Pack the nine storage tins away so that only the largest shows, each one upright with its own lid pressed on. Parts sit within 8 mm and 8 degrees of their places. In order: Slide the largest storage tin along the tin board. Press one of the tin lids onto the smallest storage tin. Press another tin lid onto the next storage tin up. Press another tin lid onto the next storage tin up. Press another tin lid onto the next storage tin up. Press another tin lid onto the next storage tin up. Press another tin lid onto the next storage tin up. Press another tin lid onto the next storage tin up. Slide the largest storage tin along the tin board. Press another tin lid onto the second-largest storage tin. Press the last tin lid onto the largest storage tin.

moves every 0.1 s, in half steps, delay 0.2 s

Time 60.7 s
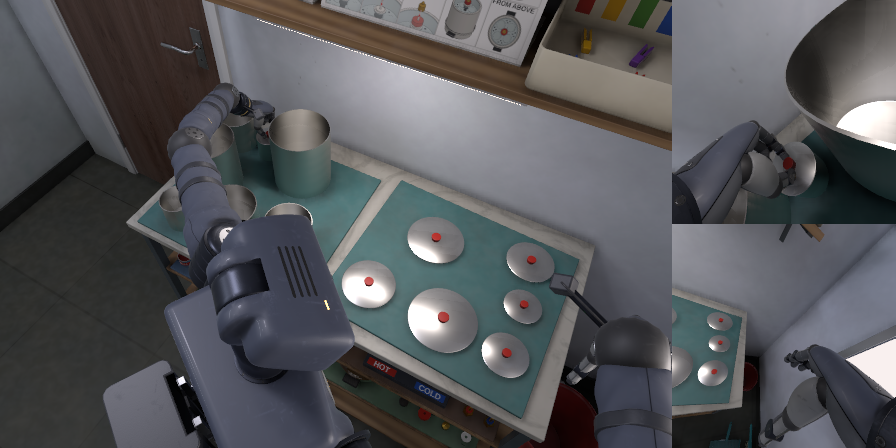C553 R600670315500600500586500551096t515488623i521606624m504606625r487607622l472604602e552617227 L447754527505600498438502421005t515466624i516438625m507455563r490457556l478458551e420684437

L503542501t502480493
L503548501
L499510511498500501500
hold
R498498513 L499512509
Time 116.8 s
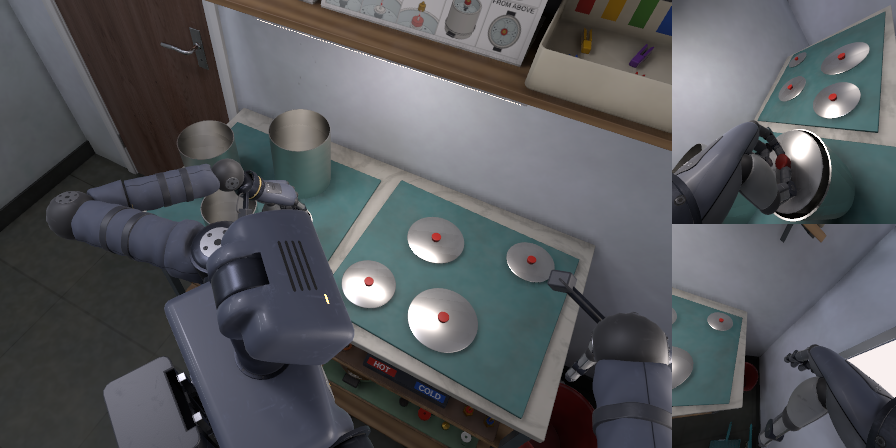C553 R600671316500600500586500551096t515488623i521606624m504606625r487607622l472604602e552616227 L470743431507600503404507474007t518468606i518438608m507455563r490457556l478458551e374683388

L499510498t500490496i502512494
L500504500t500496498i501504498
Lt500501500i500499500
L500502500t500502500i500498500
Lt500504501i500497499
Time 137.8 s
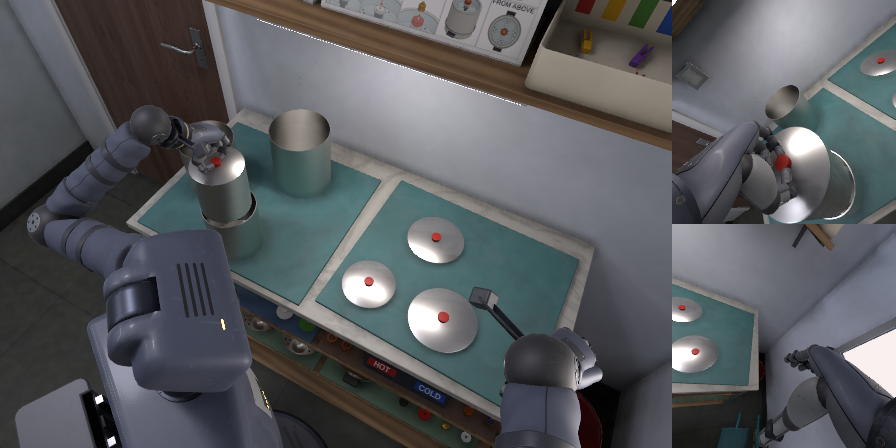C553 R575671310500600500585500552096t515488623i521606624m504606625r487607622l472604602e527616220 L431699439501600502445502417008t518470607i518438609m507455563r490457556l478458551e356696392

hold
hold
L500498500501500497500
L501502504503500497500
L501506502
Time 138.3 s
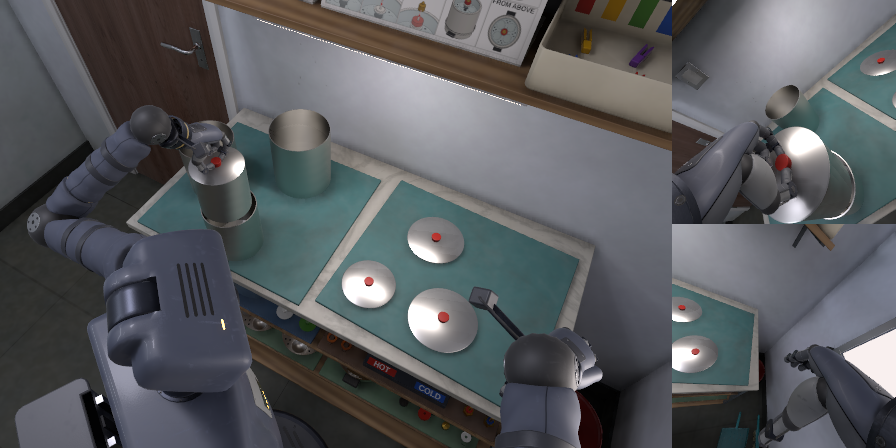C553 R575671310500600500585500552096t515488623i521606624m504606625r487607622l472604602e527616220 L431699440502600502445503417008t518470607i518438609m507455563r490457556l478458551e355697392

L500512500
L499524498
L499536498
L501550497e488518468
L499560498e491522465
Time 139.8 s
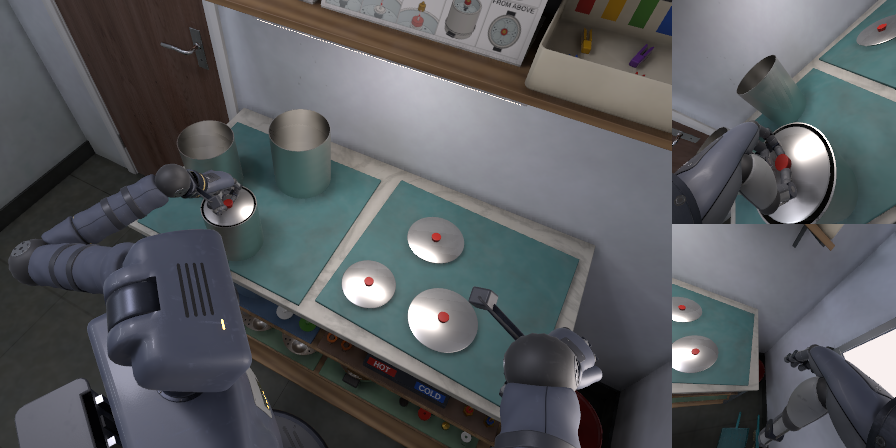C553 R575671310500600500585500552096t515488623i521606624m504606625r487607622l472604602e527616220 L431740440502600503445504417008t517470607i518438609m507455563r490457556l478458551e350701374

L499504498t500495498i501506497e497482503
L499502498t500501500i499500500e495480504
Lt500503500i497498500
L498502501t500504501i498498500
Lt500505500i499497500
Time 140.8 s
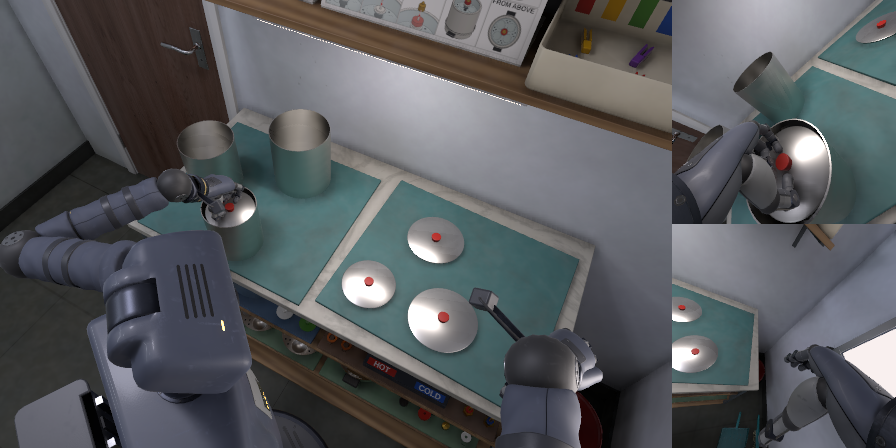C553 R575671310500600500585500552096t515488623i521606624m504606625r487607622l472604602e527616220 L431741440502600504445504417022t517479607i517427608m507456568r490459559l478460553e348696375

Lt500502500i500503500r500500502l500500502
Lr500500502
Lt501501500r500500502
Lr500500502l500500502
L500500500t501500500
L500492500t501500500
L500480500l501500500
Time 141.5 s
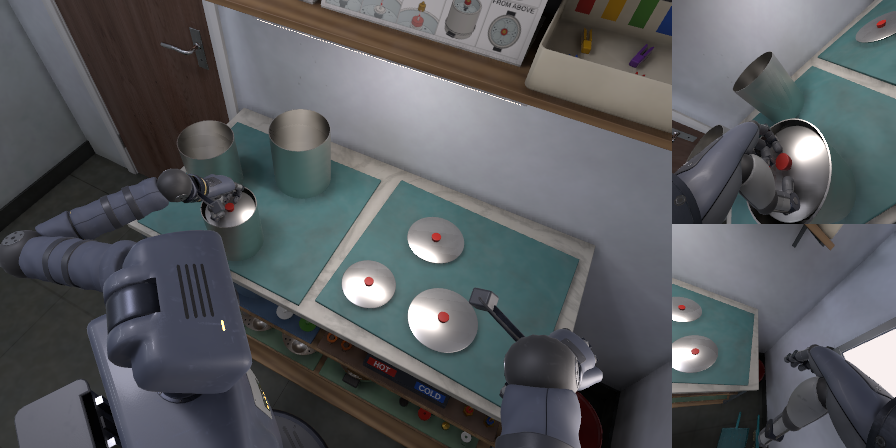C553 R575671310500600500585500552096t515488623i521606624m504606625r487607622l472604602e527616220 L431742440502600503445504417023t516481606i517429608m507457574r490460565l478461559e348696375

L500462500t500497500
L506452498500502500500t499500500
L527454500500510500500t499497500i500503499m500500499r500500499l500500499e508490533
L554464499498518501500t500499500i500499500m499500500r499500500l500501500e516492558
L582482495498524501500r499500500e530490581
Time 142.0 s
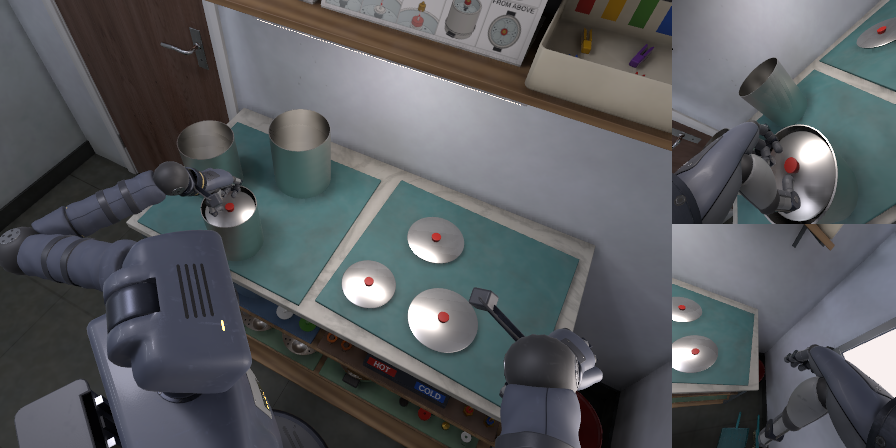C553 R575671310500600500585500552096t515488623i521606624m504606625r487607622l472604602e527616220 L432733440502600503444504418022t517480606i517429608m507457574r490460566l479461559e349693378

L601502487498528501500m500500501r500500501l500500501e540486592
L604518477500532500500
L601526468500534500500
L595534461500534500500
L592540458500534500500
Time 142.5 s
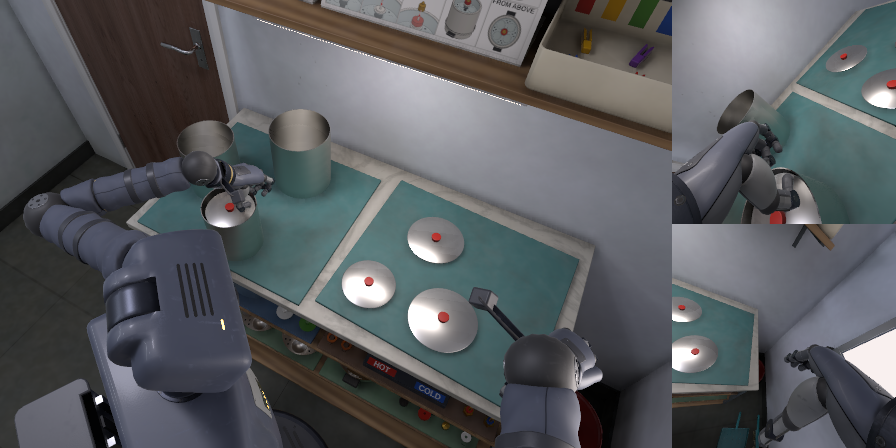C553 R575671310500600500585500552096t515488623i521606624m504606625r487607622l472604602e527616220 L453732437502600502427503432021t517478606i517428608m506457574r490460566l479461560e357690397

L589546457498534501500
L587550457498534501500
L587550457500532500500
L585550456500532500500
L585550456500532500500
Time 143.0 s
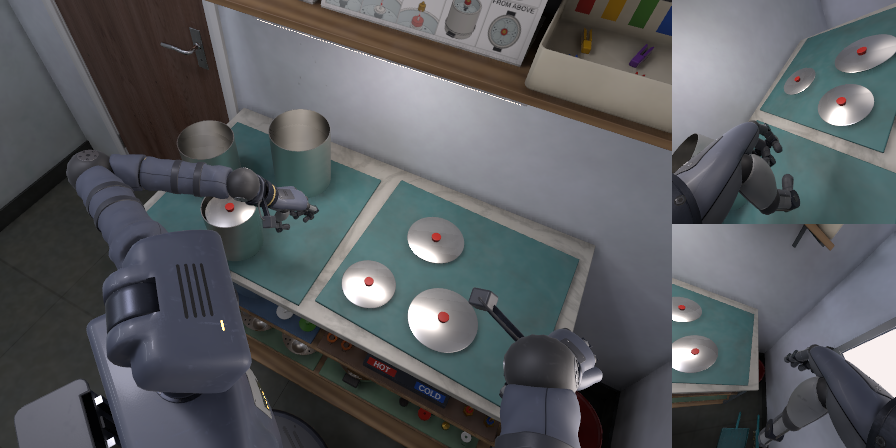C553 R575671310500600500585500552096t515488623i521606624m504606625r487607622l472604602e527616220 L478743426501600500409501459021t517478606i517428608m506457574r490460567l479461560e376682419

L585552456500530500500
L587552456500528500500
L587550456500526500500
L585550456500522500500
L583550457500518500500
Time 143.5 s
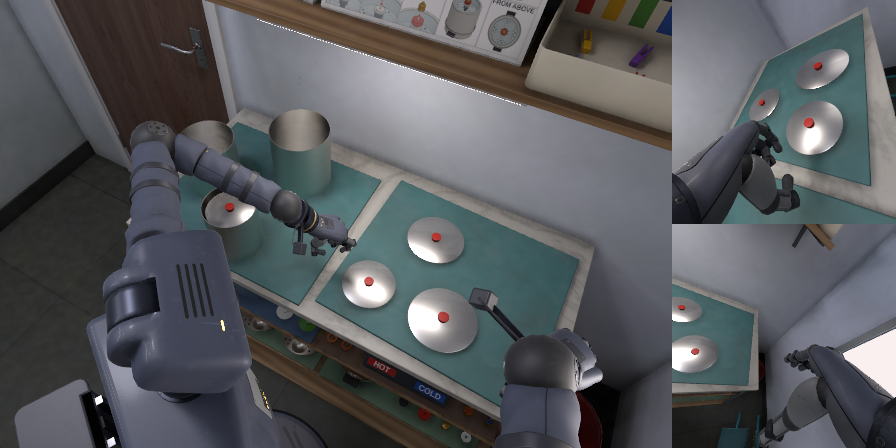C553 R575671310500600500585500552096t515488623i521606624m504606625r487607622l472604602e527616220 L501757414500600500401500487021t517478606i517428608m506457574r490460567l479461560e407677434

L571542465499516498500
L554532472499512498500
L529518485
hold
hold
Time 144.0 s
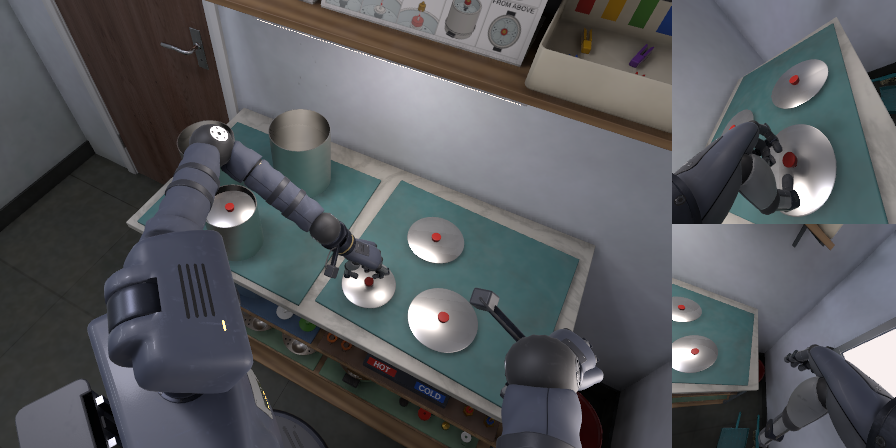C553 R575671310500600500585500552096t515488623i521606624m504606625r487607622l472604602e527616220 L522770403500600500400500504021t517478606i517428608m506457574r490460567l479461560e436682435

hold
L501500502
hold
L501502502
L502504506
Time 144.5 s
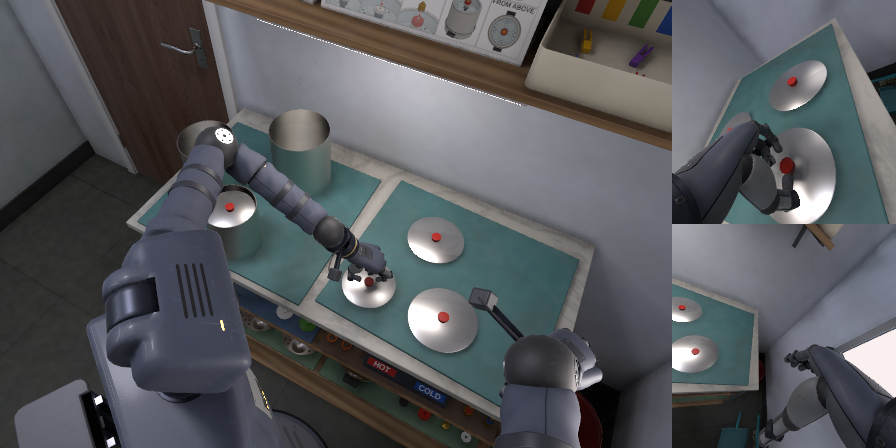C553 R575671310500600500585500552096t515488623i521606624m504606625r487607622l472604602e527616220 L523770404500600500400500504021t517478606i517428608m506457574r490460567l479461560e435682435

L502508508
L502514506
L501518502t500495500i500505500e510502499
L500518500e512502498
L500516500i501505500e504508499
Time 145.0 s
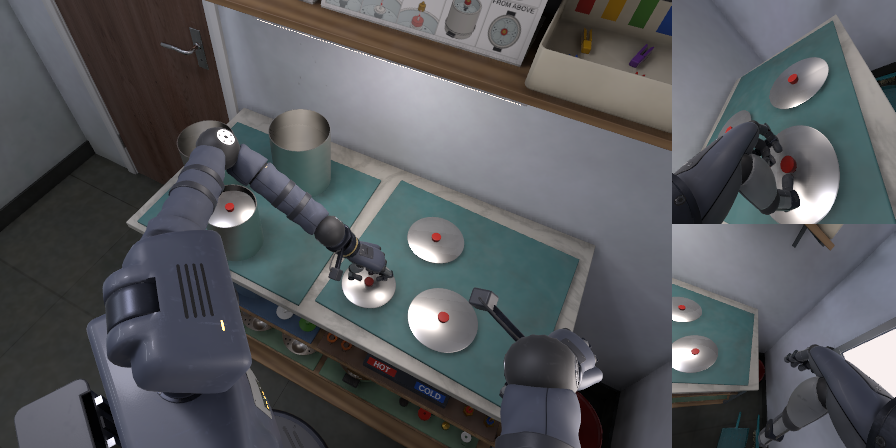C553 R575671310500600500585500552096t515488623i521606624m504606625r487607622l472604602e527617220 L523773405500600500400500504021t517478606i517428608m506457574r490460567l479461560e437683435

L500512500t500498500i501505500e500508500
Lt500499500i500505500e502504499
Lt500498500i500505500
Lt500501500i500501500
Lt500497499i501503498m500500499r500500498l500500499
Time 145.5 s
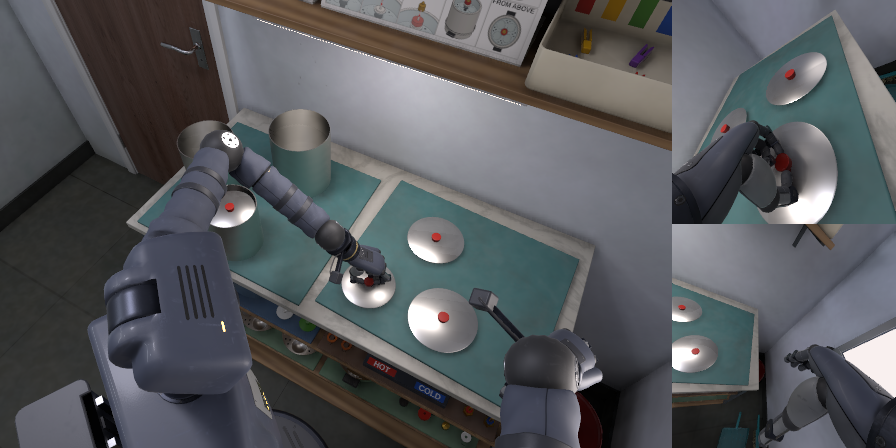C553 R575670310500600500585500552096t515488623i521606624m504606625r487607622l472604602e527617220 L523775405500600500400500504012t517473606i518436608m506457574r490460567l479461560e438684435

Lt501493497i502507496m500500497r500500497l501500497
Lt501489496i502510495
Lm500500497r500500497
L499500503t501490497i501511496m500500497r500500497l501500497
Lm500500497
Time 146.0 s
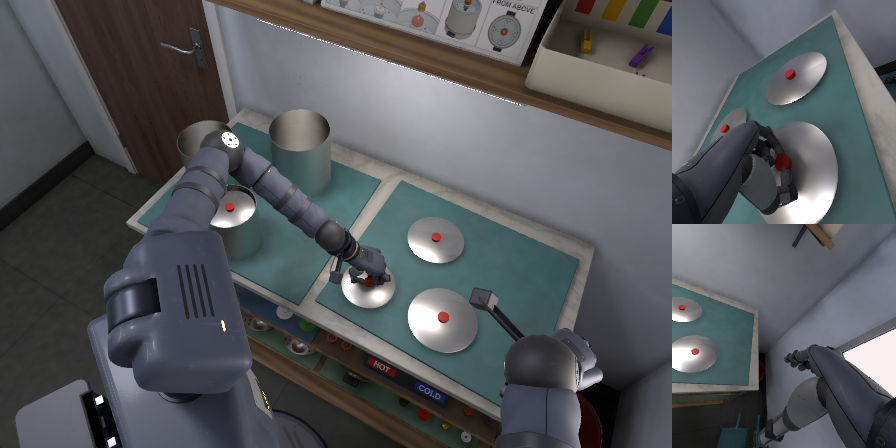C553 R575671310500600500585500552096t515488623i521606624m504606625r487607622l472604602e527617220 L523776405500600500400500504010t517471606i518437607m506457571r490460564l479461557e438684435

Lt501490496m500500497r500500497
L500500500i502511495m500500497r500500497l500500498
hold
L500498500m500500497r500499497l500500498
L500492500
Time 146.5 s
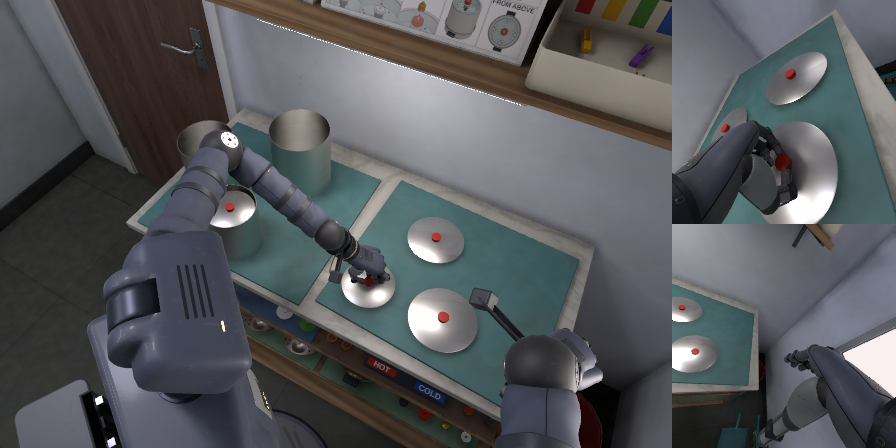C553 R575671310500600500585500552096t515488623i521606624m504606625r487607622l472604602e527617220 L523776405500600500400500504009t518471606i518437608m506457567r490460559l479461554e437684435

L496482501
L482466510500496500500m500499498r499499499l500499499
L464450520500492500500
L446436530500486500500
L436430535500482500500m500499499r500499499l500499499
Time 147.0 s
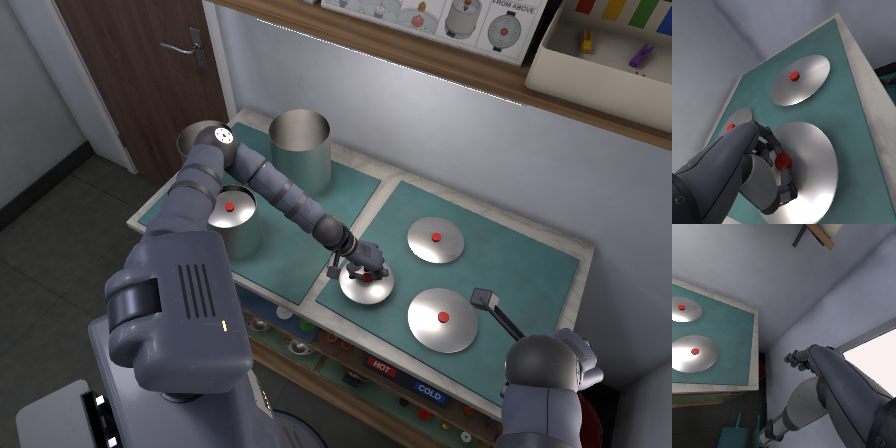C553 R575671310500600500585500552096t515488623i521606624m504606625r487607622l472604602e527617220 L520769407500600500400500501009t518471606i518437608m506456564r490459557l479460552e431680436

L430428537500480500500
L429430540501478502500
L427432540501474502500
L427434540500472500500
L424434539500470500500
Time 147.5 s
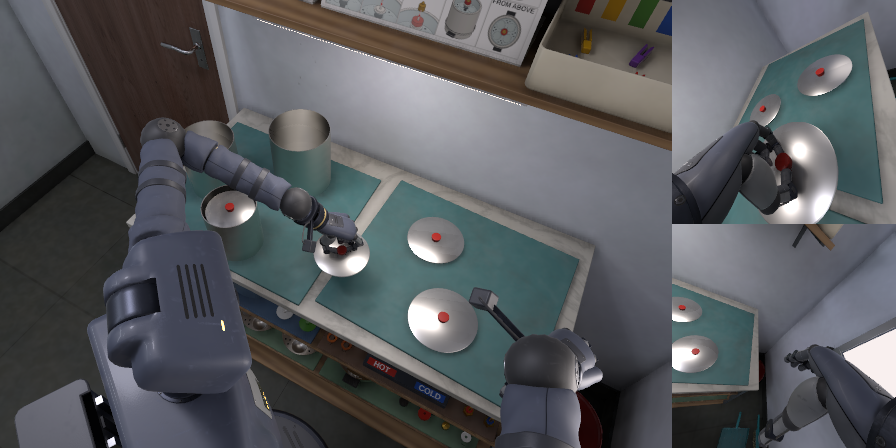C553 R575671310500600500585500552096t515488623i521606624m504606625r487607622l472604602e527617220 L501750418500600500402501481010t518471606i518437608m506455563r490458556l478459551e403676433

L420436540499468503500
L419442543499468503500
L417446543500468500500
L412454541501468502500e419538438
L408462540501468502500e431542434
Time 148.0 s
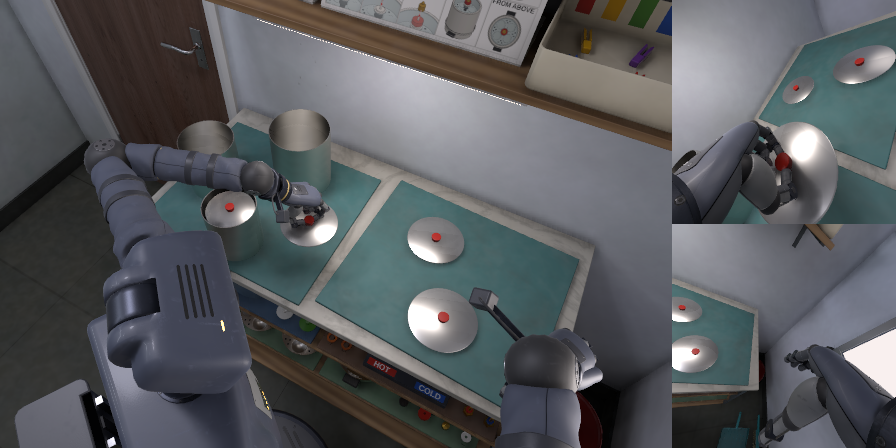C553 R575671310500600500585500552096t515488623i521606624m504606625r487607622l472604602e527617220 L479734428501600500412501453010t518471606i518437608m506455563r490458556l478459551e377682420

L403472539500468500500e433538427
L398482537501468502500e438536423
L399494532501470502500e445536419
L400504528500472500500
L404514522500474500500
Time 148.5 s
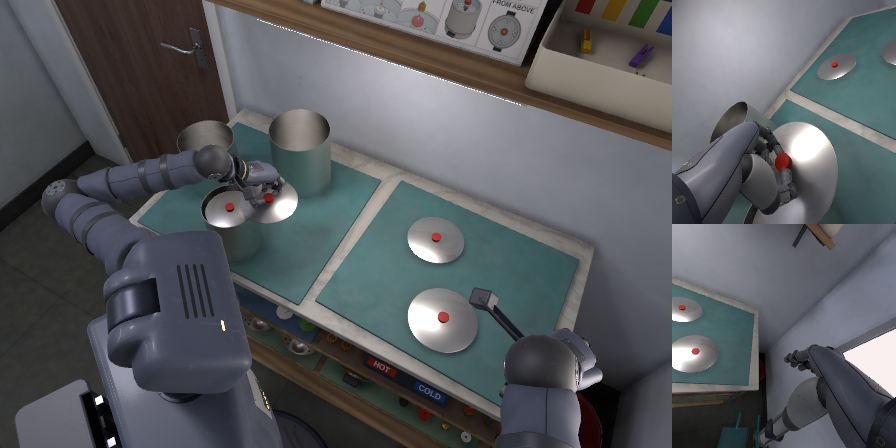C553 R575670310500600500585500552096t515488623i521606624m504606625r487607622l472604602e527616220 L453727438501600500429501430010t518470606i518437608m506455563r490458556l478459551e359693399

L413522515501478502500
L429524508499482503500e475516436
L445524505499486503500
L470516503
hold
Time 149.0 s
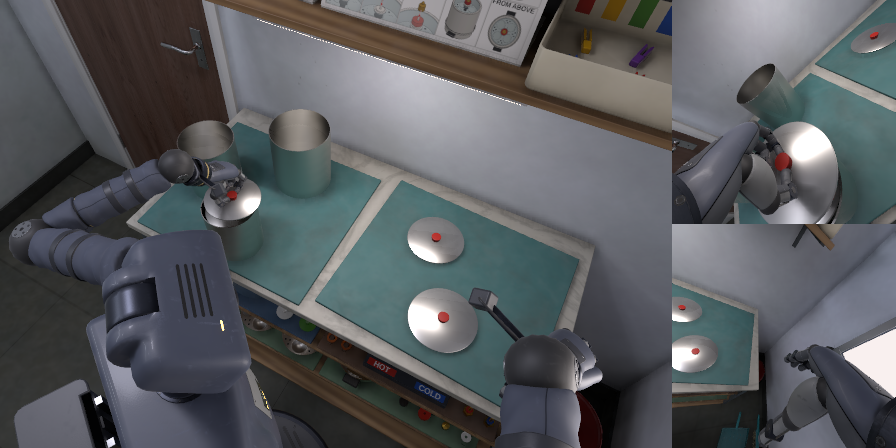C553 R575671310500600500585500552096t515488623i521606624m504606625r487607622l472604602e527616220 L432733442500600500444500417010t518470606i518437608m506455563r490458556l478459551e350697380

hold
hold
hold
Lt500489495i503514493r500499500
L501500496501500497500t501481491i504520488m500500501
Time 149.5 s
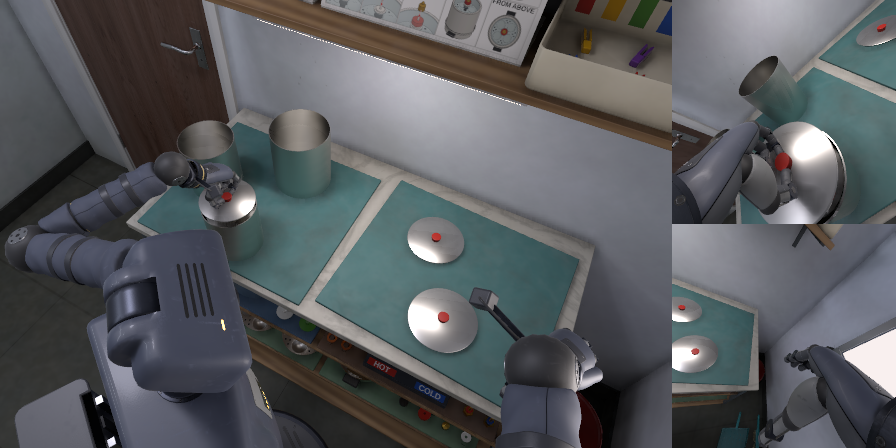C553 R575671310500600500585500552096t515488623i521606624m504606625r487607622l472604602e527616220 L431734442500600500444500417010t518470606i518437608m506455563r490458556l478459551e350697379

L502500493t501479489i504521486
L501502491501498497500t502478489i504523486l500499500
L502502493501500497500m500500499
L501506496m500500499
L499508498
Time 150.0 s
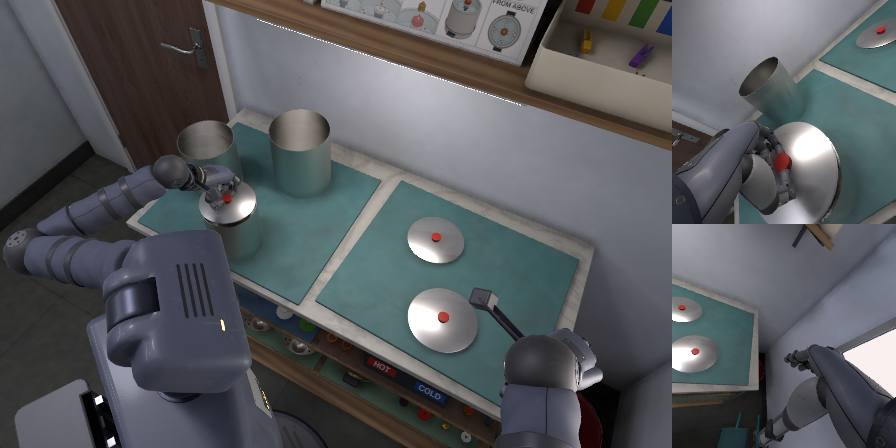C553 R575671310500600500585500552096t515488623i521606624m504606625r487607622l472604602e527616220 L431734440502600501444502417009t516470606i518438608m506455563r490457556l478458551e349698376

L500510500
L500512500
L500512500
L498510501
L498510501
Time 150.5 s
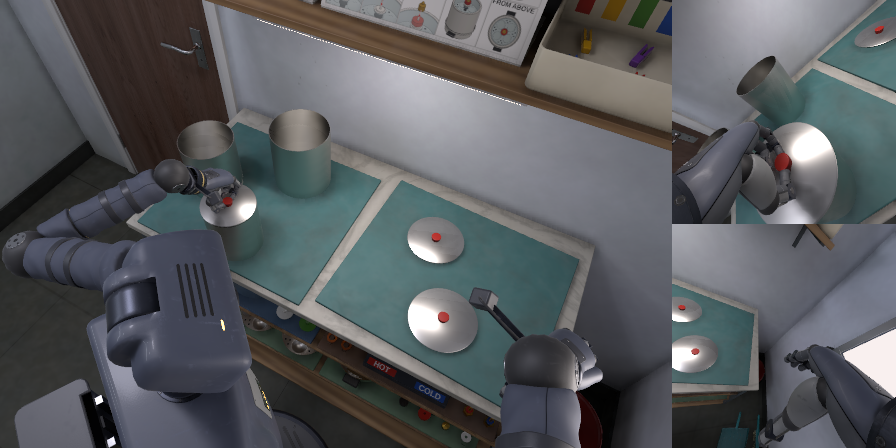C553 R575671310500600500585500552096t515488623i521606624m504606625r487607622l472604602e527616220 L431737440502600501444502417009t516470606i518438608m506455563r490457556l478458551e349698376

L500514500e501510497
L498518501
L498522501
L498526501
L498530501
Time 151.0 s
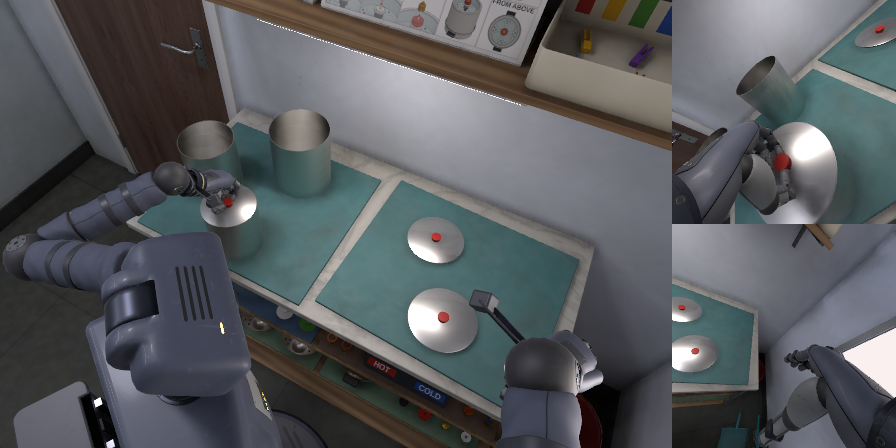C553 R575671309500600500585500552096t515488623i521606624m504606625r487607622l472604602e527616220 L431738440503600502444503417009t516470606i518438607m506455563r490457556l478458551e349699375

L498534501
L498538501e497492499
L500504506498500501500e500500500
hold
hold
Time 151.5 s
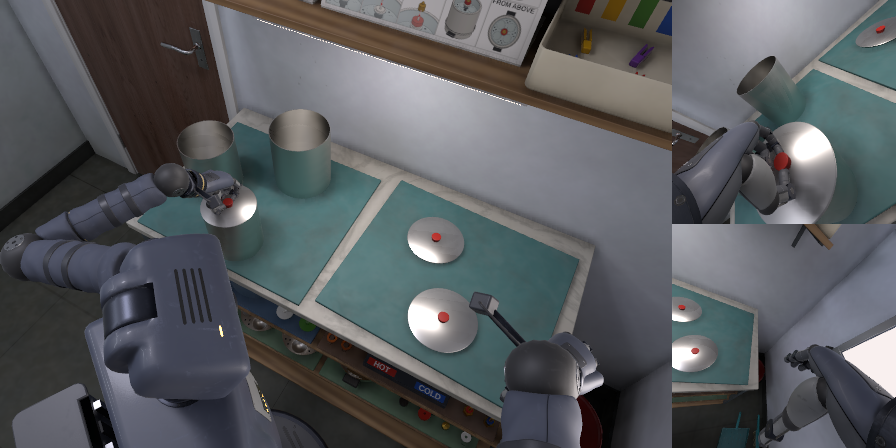C553 R575671308500600500585500552096t515488623i521606624m504606625r487607622l472604602e527616220 L431738440503600503444504417009t516470605i518437607m506455563r490457556l478458551e349698375

hold
Lt504478489i505522487
hold
L502502506
L501498504
L501494504
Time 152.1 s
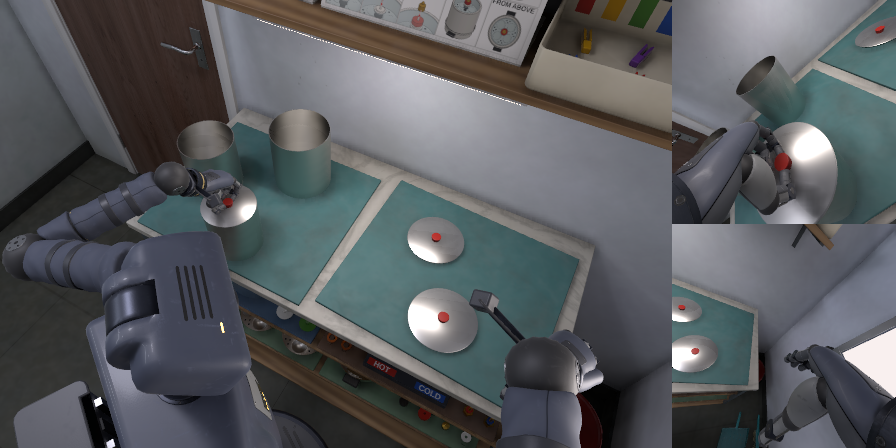C553 R575671309500600500585500552096t515488623i521606624m504606625r487607622l472604602e527616220 L431737440503600502444503417009t516470606i518438608m506455563r490457556l478458551e349699375

L501490504
L501488504
L501484502
L499482498t503477487i505522485
L501478497
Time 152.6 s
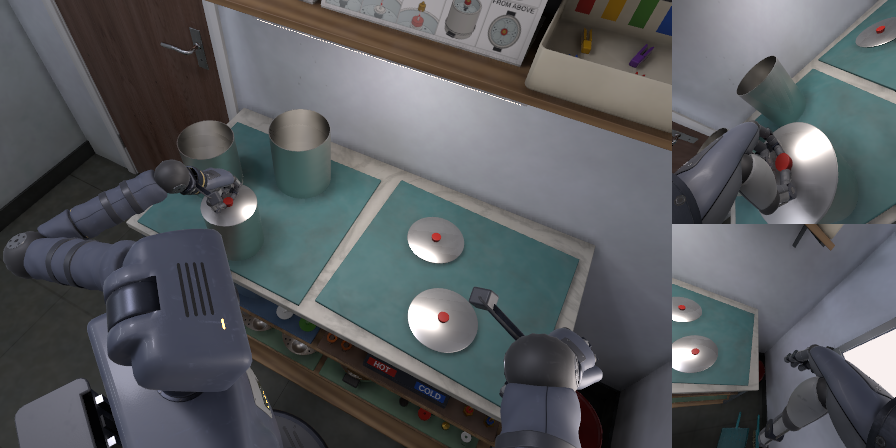C553 R575671310500600500585500552096t515488623i521606624m504606625r487607622l472604602e527616220 L431737441502600502444503417009t517470607i518438609m506455563r490457556l478458551e349698376

L501476497
L501472497
L501476497
L501478497
Le501506502
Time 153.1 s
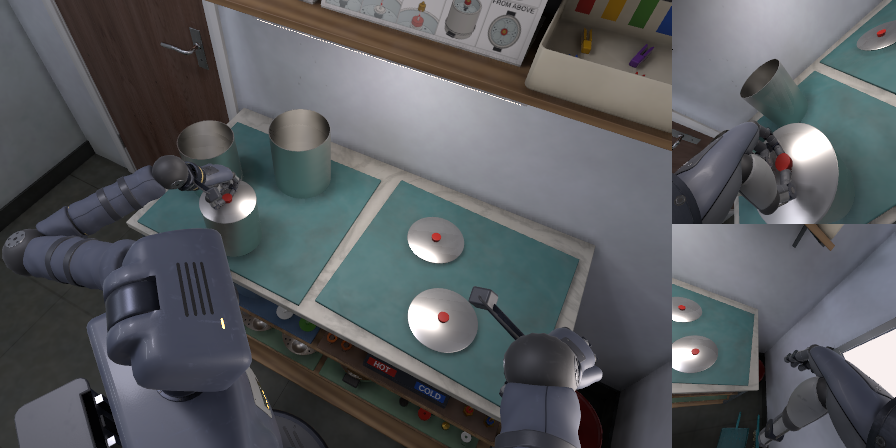C553 R575670310500600500585500552096t515488623i521606624m504606625r487607622l472604602e527616220 L431732441502600502444503417009t517470607i518438609m506455563r490457556l478458551e349697377

hold
hold
hold
hold
hold
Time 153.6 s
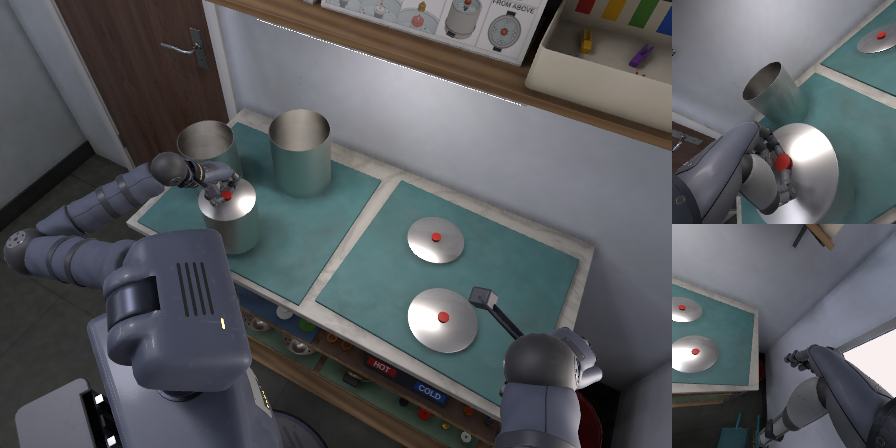C553 R575671310500600500585500552096t515488623i521606624m504606625r487607622l472604602e527616220 L431731441503600502444503417009t517470607i518438609m506455563r490457556l478458551e349698377

L501492496
hold
hold
hold
hold
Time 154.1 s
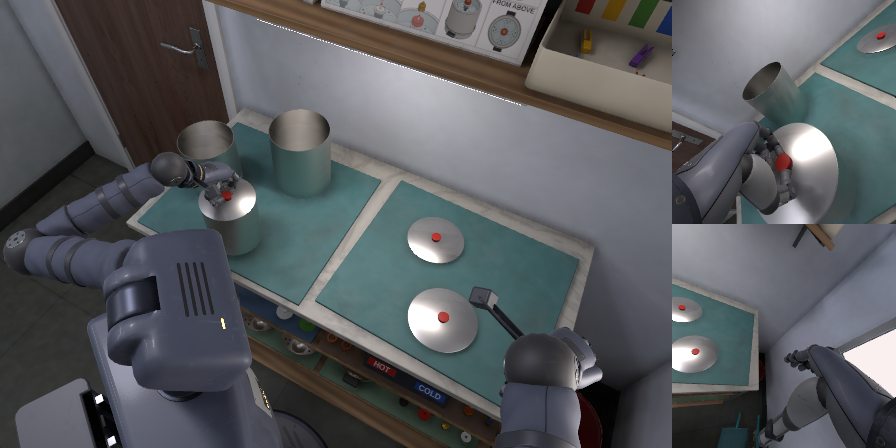C553 R575671310500600500585500552096t515488623i521606624m504606625r487607622l472604602e527616220 L431731441503600502444503417009t517470607i518438609m506455563r490457556l478458551e349698377

hold
hold
hold
hold
hold
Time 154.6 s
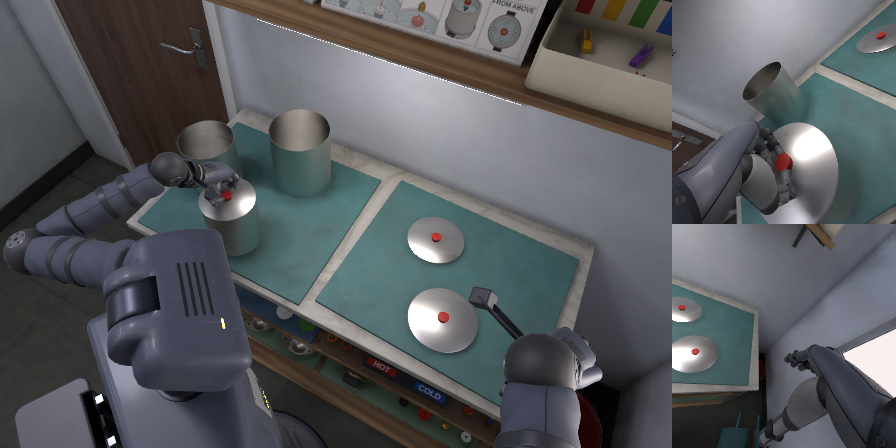C553 R575671310500600500585500552096t515488623i521606624m504606625r487607622l472604602e527616220 L431731441503600502444503417009t517470607i518438609m506455563r490457556l478458551e349698377

hold
hold
hold
hold
hold
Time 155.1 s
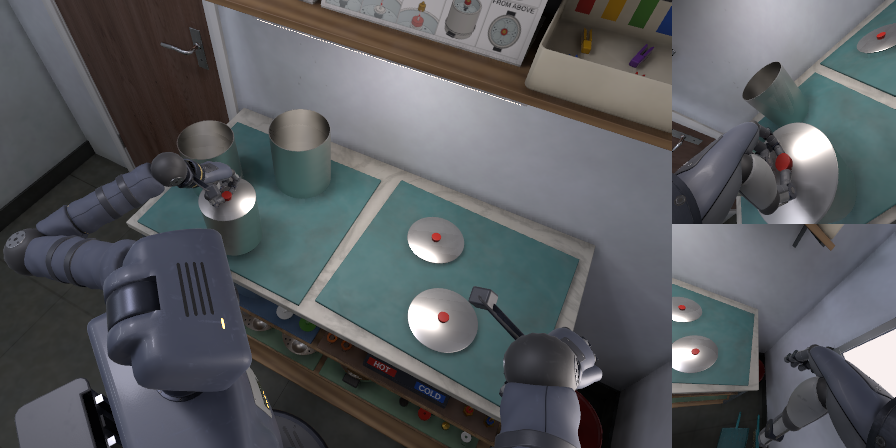C553 R575671310500600500585500552096t515488623i521606624m504606625r487607622l472604602e527616220 L431731441503600502444503417009t517470607i518438609m506455563r490457556l478458551e349698377

hold
hold
hold
L503476503500498500500
L504458507500496500500
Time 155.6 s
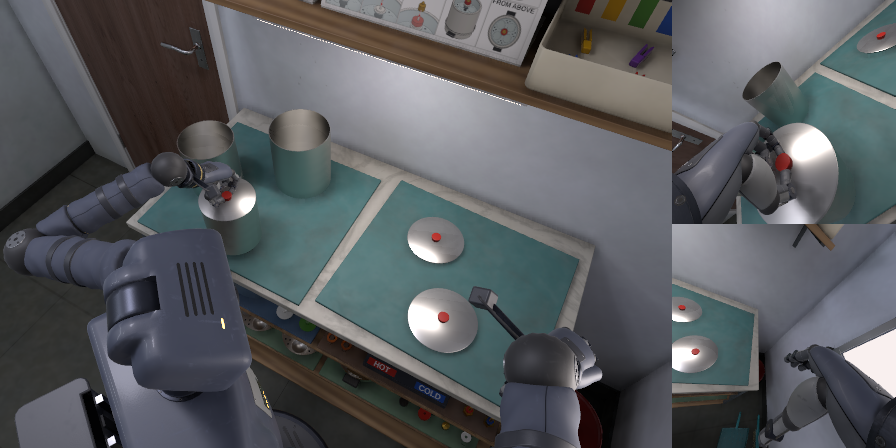C553 R575671310500600500585500552096t515488623i521606624m504606625r487607622l472604602e527616220 L431731441503600502444503417009t517470607i518438609m506455563r490457556l478458551e349698377

L506436511502494499500
L506422511500490500500e510490539
L506404511500488500500t502477486e516486550
L502392512500486500500e521480558
L497388518500484500500e527474565
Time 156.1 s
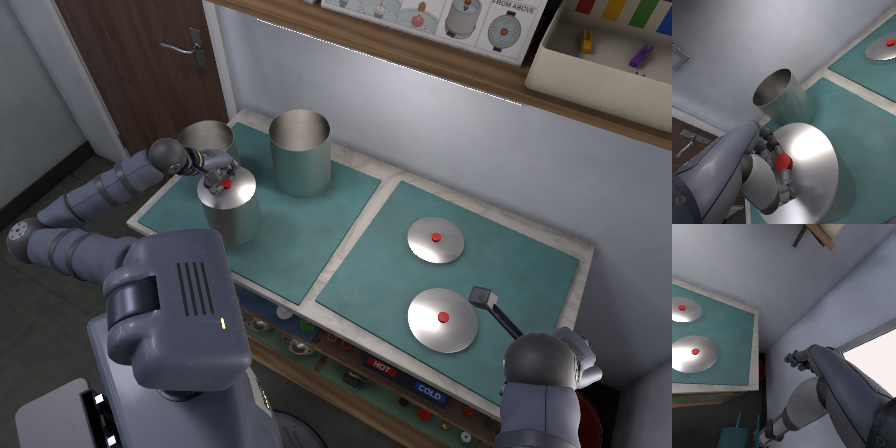C553 R575671310500600500585500552096t515488623i521606624m504606625r487607622l472604602e527616220 L432718444503600502449503414009t517470607i518438609m506455563r490457556l478458551e352694386

L492390528500482500500
L482396542500482500500
L475408554500480500500
L466424565500480500500e532474548
L461440575500480500500e527480540
